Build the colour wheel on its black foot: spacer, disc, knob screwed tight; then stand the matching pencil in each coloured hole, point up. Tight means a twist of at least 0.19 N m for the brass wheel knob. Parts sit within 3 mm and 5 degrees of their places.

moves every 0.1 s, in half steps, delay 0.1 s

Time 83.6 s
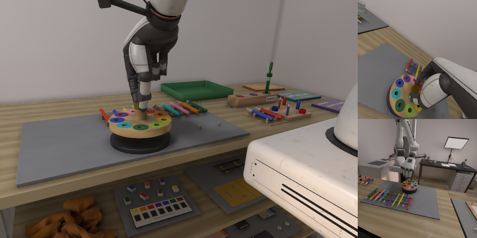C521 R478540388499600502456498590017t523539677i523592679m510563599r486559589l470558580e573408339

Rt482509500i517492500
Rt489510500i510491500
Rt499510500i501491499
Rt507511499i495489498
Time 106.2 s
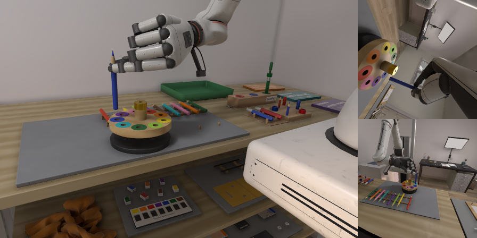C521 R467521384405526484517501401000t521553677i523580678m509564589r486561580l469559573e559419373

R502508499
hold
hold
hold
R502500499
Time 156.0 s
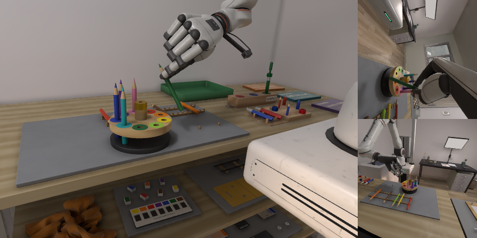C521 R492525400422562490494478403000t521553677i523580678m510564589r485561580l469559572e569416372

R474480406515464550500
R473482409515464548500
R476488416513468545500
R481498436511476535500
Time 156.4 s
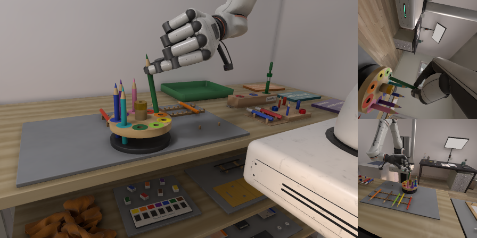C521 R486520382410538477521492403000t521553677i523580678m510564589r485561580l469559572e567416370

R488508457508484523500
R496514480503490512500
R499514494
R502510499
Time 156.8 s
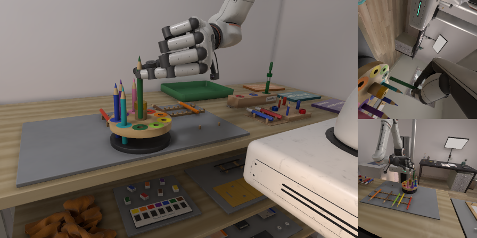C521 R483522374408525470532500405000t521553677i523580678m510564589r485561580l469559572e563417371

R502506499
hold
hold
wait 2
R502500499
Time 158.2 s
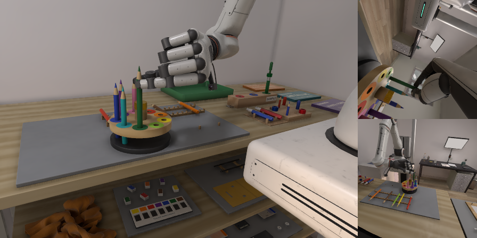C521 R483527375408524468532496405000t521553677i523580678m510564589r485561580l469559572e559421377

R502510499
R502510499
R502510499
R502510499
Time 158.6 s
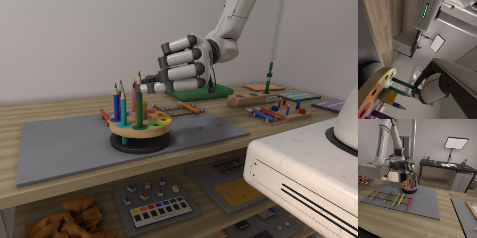C521 R483529374408524468532496405000t521553677i523580678m510564589r485561580l469559572e558423379

R502508499t502513496
R502508499
R502510499
R502510499
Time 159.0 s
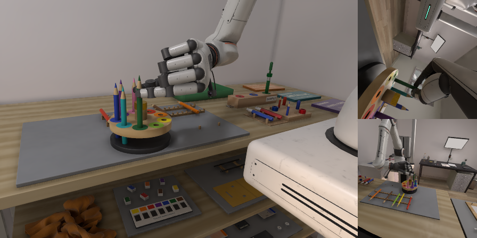C521 R483532375408524468532496405000t522553677i523580678m510564589r485561580l469559572e557424381

R502510499
R502508499
R502508499
R502510499
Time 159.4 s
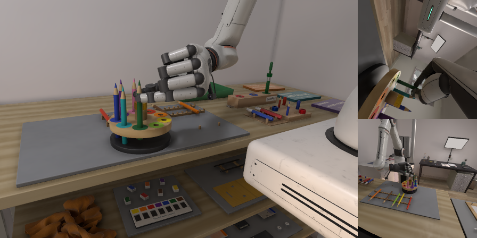C521 R483534375408524468532496405000t522553677i523580678m510564589r485561580l469559572e556426382

R502510499
R502510499
R502510499
R502508499
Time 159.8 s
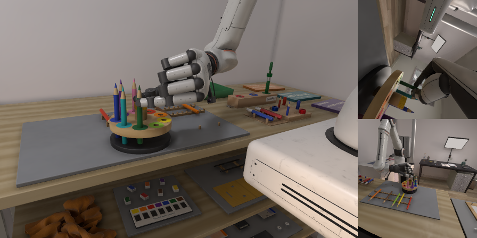C521 R483537375408524468532496405000t522553677i523580678m510564589r485561580l469559572e555427384

hold
hold
hold
Rt501507498i501493498
Rt501500500i500499500
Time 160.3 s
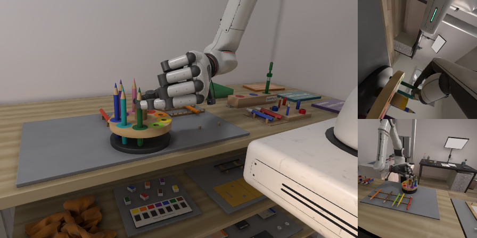C521 R483538375408524468532496405000t522553677i523580678m510564589r485561580l469559572e555427384

Rt500499500i500501500
Rt500498500i500501500
Rt500498500i500502500
Rt500498500i500503500
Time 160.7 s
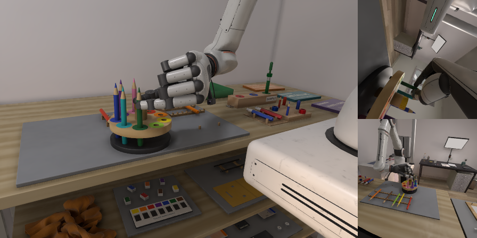C521 R483538375408524468532496405002t522550677i523582679m510564589r485561580l469559572e555427384

Rt500498500
R502500499m500497504r500499502l501498503
Rm500497507r500497509l501497505
Rm499499511l501497508
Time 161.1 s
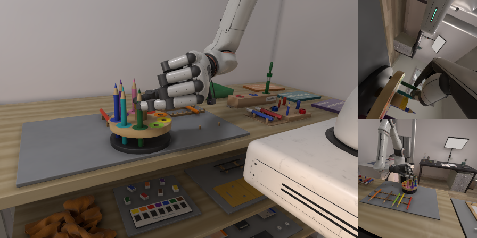C521 R483538375408524468532496405004t521548677i523585679m510562592r486560581l469558574e555427384

Rr500499504
Rm500499505r500500503l500500504
R504494500m500500503r500500503
R510488502m500500503l501500503
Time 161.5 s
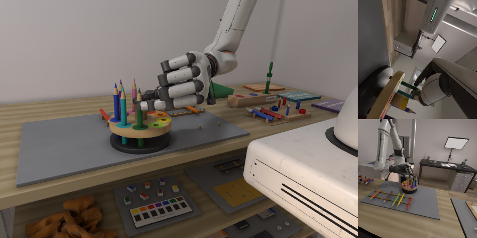C521 R483538375408524468532496405003t521548677i523585679m509561602r486558590l469556582e555427384

R513476505499502498500m500501503r500500503l501500502
R517460510498502496500r500500503l501500502
R512446519495506489500
R501438532492514477500m500500501
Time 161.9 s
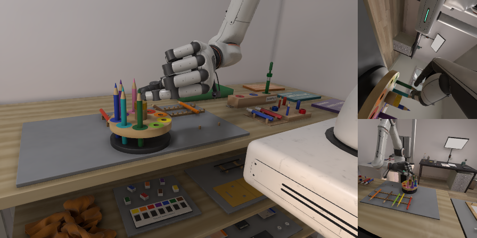C521 R486531377409527469530494405004t521548677i523585679m509562605r486558593l470556584e558424382

R489444544488522468500
R480458555484528459500
R475474563482530453500
R474486566482530453500
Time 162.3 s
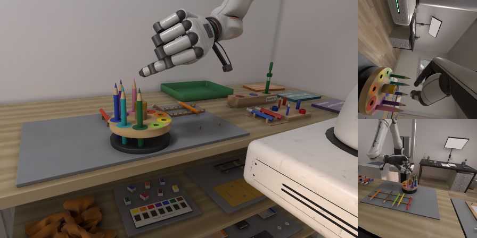C521 R483522388415550482509479403004t521548677i523585679m509562605r486558594l470556585e565417372

R472496567484532453500
R472504567484534453500
R472510567484534453500
R471514567485532450500
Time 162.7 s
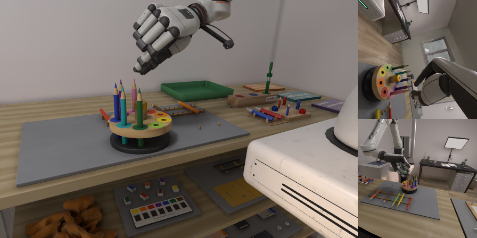C521 R478523403436576491475468408004t521548677i523585679m509562605r486558594l470556585e564417372

R471520567485532450500
R469526568485534452500
R470532570485534452500
R470538570485532452500
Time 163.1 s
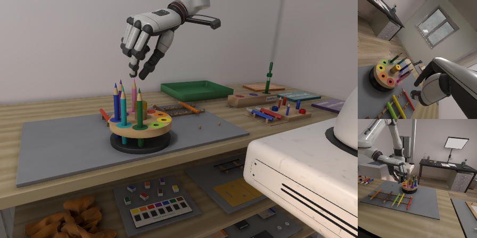C521 R472531421472596490439475425004t521548677i523585679m509562605r486558594l470556585e555425381

R471548567486532454500
R472556565487530455500
R476564559489526461500
R480574550492522466500
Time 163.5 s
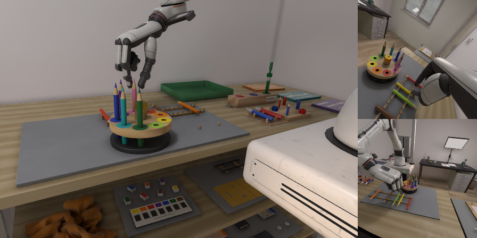C521 R467543435503598481419491443004t521548677i523585679m509562605r486558594l470556585e544441393

R487570534496516476500
R494552520499510487500
R500528509
R503510501
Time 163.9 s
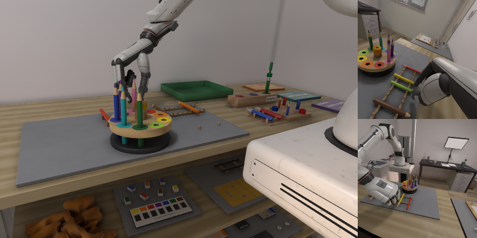C521 R466554440514596476413500450004t521548677i523585679m509562605r486558594l470556585e539452398

R502502499503500501500
hold
hold
R502502499
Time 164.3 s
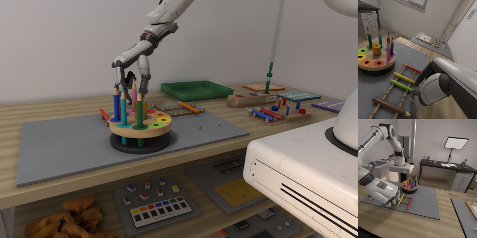C521 R465555440514596477413500450004t521548677i523585679m509562605r486558594l470556585e539452399

R502508499
R500514500501500502500
R501518502
R503518501
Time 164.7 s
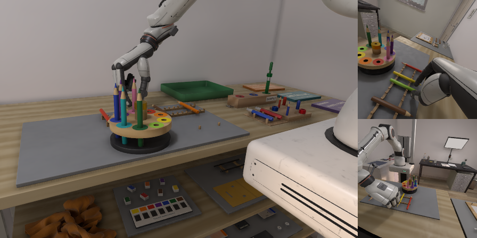C521 R465557440513597478413500450004t521548677i523585679m509562605r486558594l470556585e539453399

R502518499
R502512499503502501500
R502508499
hold
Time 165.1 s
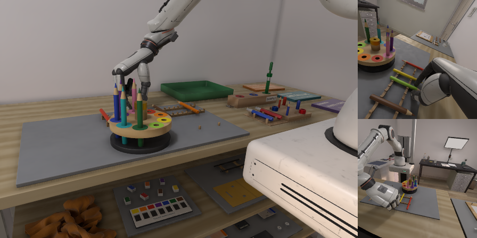C521 R465561440513597478413500451004t521548677i523585679m509562605r486558594l470556585e538454400

hold
hold
hold
hold
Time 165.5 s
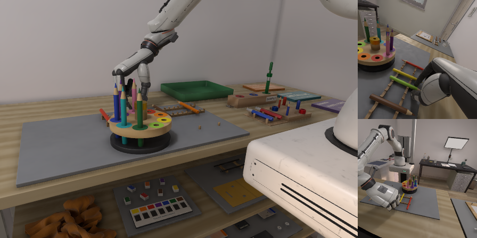C521 R465561440512597478413500451004t521548677i523585679m509562605r486558594l470556585e538454400

R504496498
hold
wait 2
Rt500504500i500495500
Rt500506500i500493500
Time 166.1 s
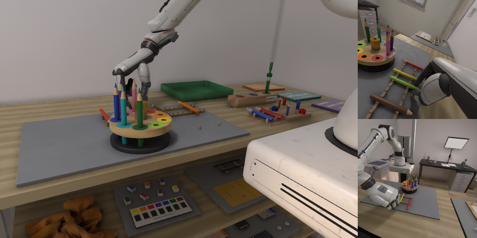C521 R465561440512597478413500451004t521548677i523585679m509562605r486558594l470556585e538454399

Rt500506500i501493500
Rt500502499i501496499
Rt500506498i501492497m500500498r500500499l500500499
Rt501511496i502488495m500499495r500500496l501500496
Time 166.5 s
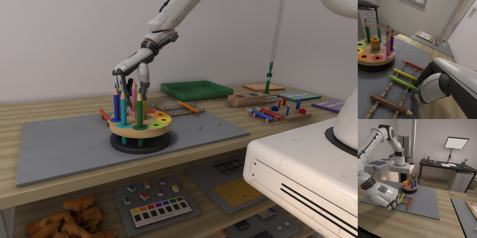C521 R465561440512597478413500451000t521551677i523581680m509562605r486558594l470556585e538454399

Rt501514495i502486495
Rm500500495r500500496l501501496
Rt501513496m500500495r500500496l501501496
Rr500501496
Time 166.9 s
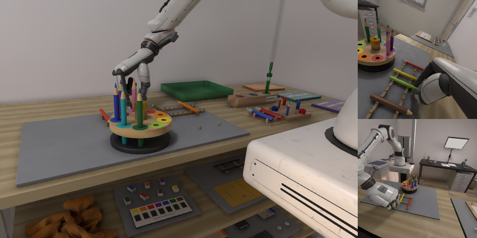C521 R465561440512597478413500451000t522552676i523579678m509561600r486557589l470556580e538454399

Rm500500496r500501496l500501497
R502496499m500500496r500501496l500501497
R502490499
R502480499m500500496r500501496l500501497
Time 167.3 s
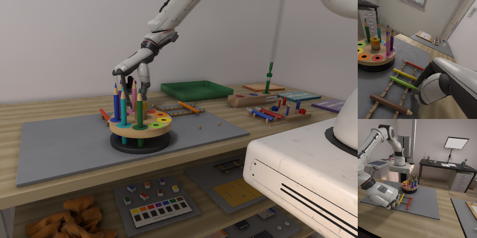C521 R465561440512597478413500451000t522552676i523579678m509561595r486558584l470558576e538454399

R506460493502496504500
R511442484502492510500m500501497r499502498l500501498
R517426469507486521500
R526422454511480530500m500502498r499502499
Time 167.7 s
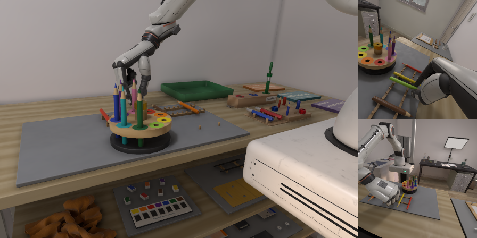C521 R466553439510598480414498448000t521552676i523579678m509562591r486559580l469559573e540448397

R532428442514474537500
R536438438515470544500
R539450435514468546500
R540458432514466546500
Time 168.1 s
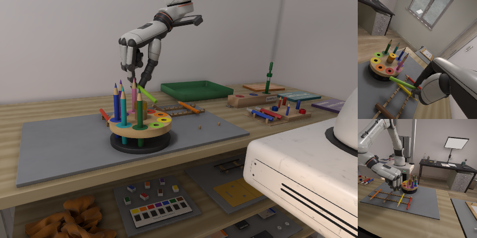C521 R471538428484598491428483432000t521552676i523579678m510564589r485561580l469559573e551429385

R539464430516466546500
R540468432516466547500
R538472433515464548500
R537478434515464548500
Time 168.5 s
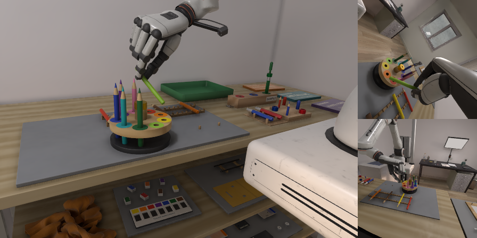C521 R477529413452587497456473414000t521552676i523579678m510564589r485561580l469559573e562419374

R537482434515466548500
R537482436515466548500
R535484436516464547500
R534488437516464547500
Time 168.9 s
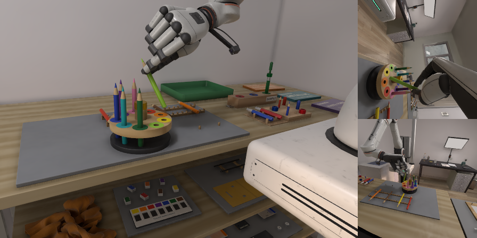C521 R483523399424565491490475404000t521552676i523579678m510564589r485561580l469559573e567416370

R532494438516464547500
R529498441516466546500
R524504450512472538500
R519512463510478528500
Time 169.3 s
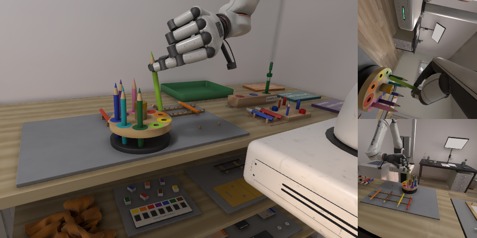C521 R489519385410537477521491403000t521552676i523579678m510564589r485561580l469559573e568416370

R511516480505486515500
R505518491
R502514499
R502508499
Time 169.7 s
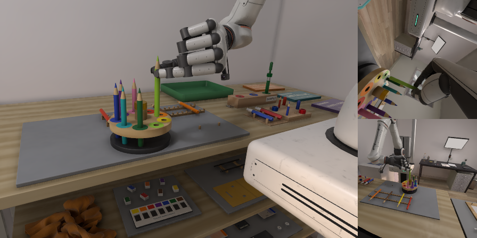C521 R492522379408525469532499405000t521552676i523579678m510564589r485561580l469559573e566418375

hold
hold
hold
R500502500
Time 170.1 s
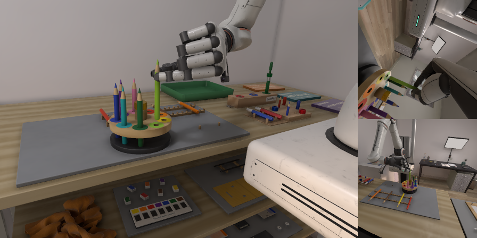C521 R492523379408525469532499405000t521552676i523579678m510564589r485561580l469559573e565419375

R500506500
R501510497497500499500
R501510497
R500510500497500499500
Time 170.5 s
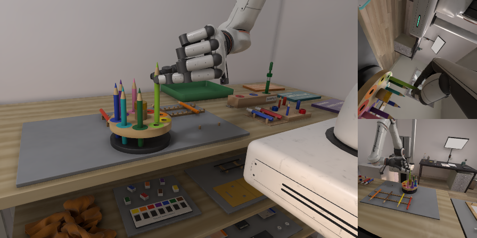C521 R492525379409525469532498405000t521552676i523579678m510564589r485561580l469559573e565419377

R502510499
R502510499
R502508499
R502510499
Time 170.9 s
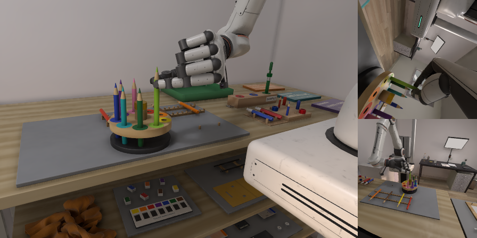C521 R491527379409525468532497405000t521552676i523579678m510564589r485561580l469559573e563421379

R502510499
R502510499
R502510499
R502510499t502513497i502487496
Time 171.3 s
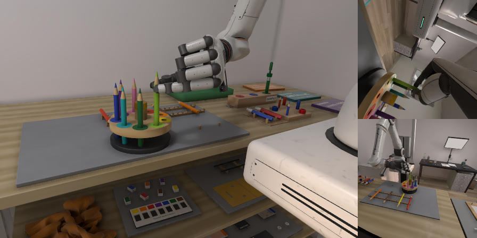C521 R492530379409525468532497405000t521552676i523579678m510564589r485561580l469559573e562422381

R502508499
R502508499
R500510500
R500510500
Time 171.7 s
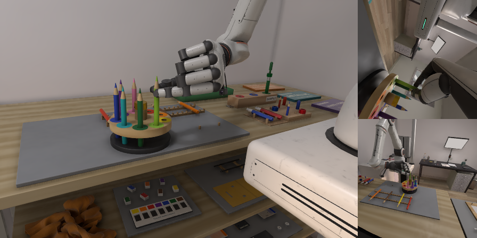C521 R491533379409525468532497405000t521552677i523580679m510564589r485561580l469559573e562424383

R502510499
R502510499
R502508499
R502508499
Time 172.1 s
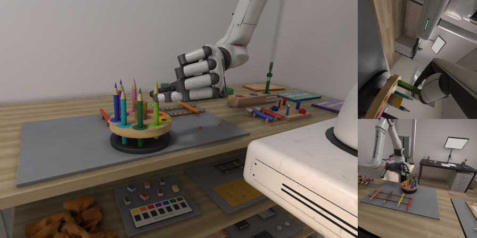C521 R491535379409525468532497405000t521552677i523580679m510564589r485561580l469559573e561425384

R502510499
R502510499
R501510497
R501508497
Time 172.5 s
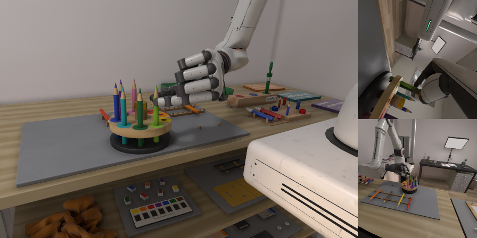C521 R491538379409525468532497405000t521552677i523580679m510564589r485561580l469559573e560426386

R502502499
hold
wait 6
Rt501507498i501493498
Rt500501500i500499500
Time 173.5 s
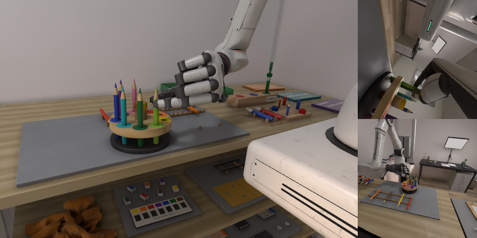C521 R491538379409525468532497405000t521552677i523580679m510564589r485561580l469559573e560427386

Rt500499500i500501500
Rt500498500i500501500
Rt500498500i500502500
Rt500498500i499502500
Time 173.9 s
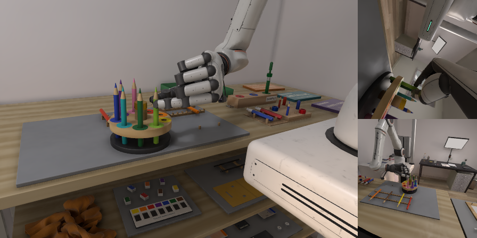C521 R491538379409525468532497405001t521550677i523581679m510564589r485561580l469559573e560427386

Rt500497499i499505499m500500503r500499502l500499502
Rt501498499i500503499m500498510r500499505l500499505
Rt501499500m499499507r500498505l501498505
Rm499497507r500498509l502496505
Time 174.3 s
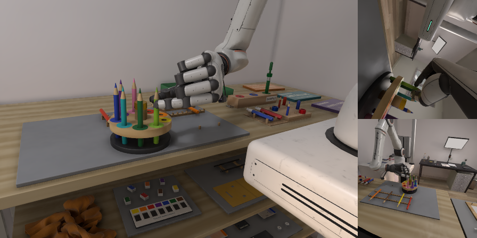C521 R491538379409525468532497405005t521547676i522585678m510563593r486560582l468558575e560427386

Rt500501500m500498506l501497505
Rr500499507l501498504
R504496500m500500503r500500503
R509490500m499501503r500500502l501500502
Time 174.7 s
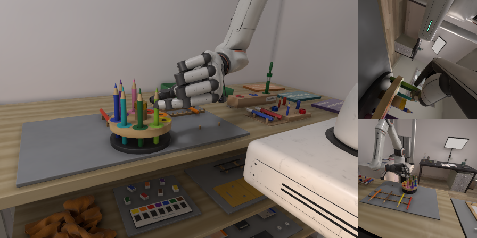C521 R491538379409525468532497405004t522548677i523586678m509560602r486557592l470554582e560427386

R512478503
R514460507500502500500m500501502l500501502
R507444512498510495500m500501501
R490432517494520487500
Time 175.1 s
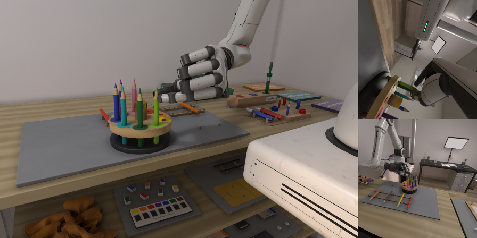C521 R494533380408526469531497405004t522548676i523586678m509561605r486558594l470555584e563424383

R469432524491530480500
R451444532490540472500
R439462535488546468500
R438478538488548468500
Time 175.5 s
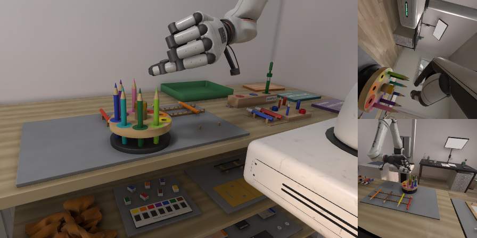C521 R486520388410543491503487401004t522548676i523586678m509562605r486558594l469555585e570413364

R435490541487550466500
R434500540487550466500
R433510540487550466500
R432520543489550465500
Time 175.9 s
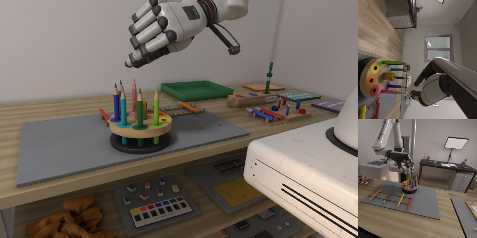C521 R473519397424563514468482407004t522548676i523586678m509562605r486558594l469555585e571411357

R432532545489550465500
R433544542490550467500
R437560541491546469500
R444572536492540473500
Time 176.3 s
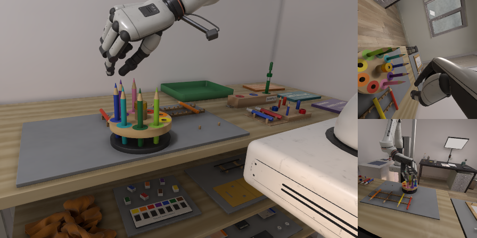C521 R459528407452582531433488427004t522548676i523586678m509562605r486558594l469555585e565412356

R455580531496534480500
R466586522498524486500
R481576512499514492500
R492554506501508497500
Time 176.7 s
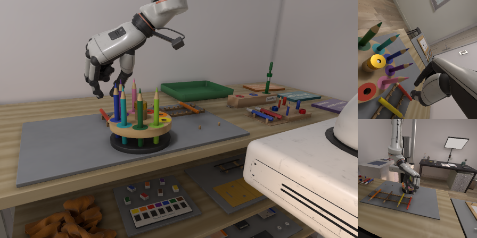C521 R450548415478591534415499448004t522548676i523586678m509562605r486558594l469555585e549420365

R499532503
R502514499
R502502499500500500500
hold
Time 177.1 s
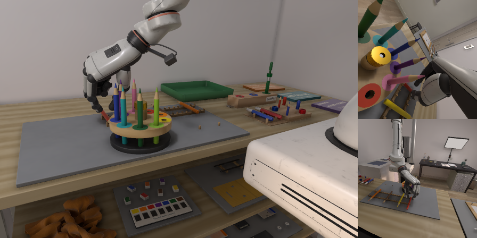C521 R449554415479591535413500450004t522548676i523586678m509562605r486558594l469555585e547422367

hold
hold
R503502501
R503508501
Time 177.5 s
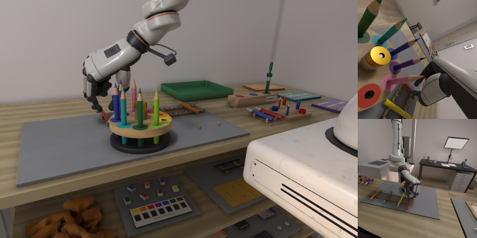C521 R449554415480591535413500450004t522548676i523586678m509562605r486558594l469555585e546422367

R503514501
R503518501500502500500
R503520501
R503518501
